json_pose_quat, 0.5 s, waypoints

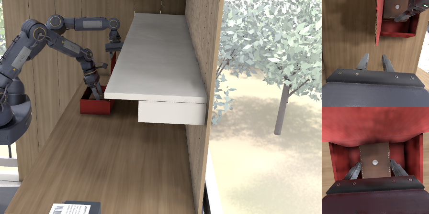R 529 65 62, 33 -5 -94, -14 -99 0, 87. L 628 253 176, 9 -25 -96, -98 13 -12, 40. Base. Camera 572 -1973 836, 13 92 -38, 99 -12 5
{"right": {"position": [0.529, 0.065, 0.062], "rotation": [0.014, 0.983, -0.068, 0.169], "gripper": 0.087}, "left": {"position": [0.628, 0.253, 0.176], "rotation": [0.051, 0.646, -0.751, 0.126], "gripper": 0.040}, "base": [0.000, 0.000, 0.000]}

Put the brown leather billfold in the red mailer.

{"right": {"position": [0.532, 0.064, 0.043], "rotation": [0.011, 0.983, -0.064, 0.173], "gripper": 0.103}}
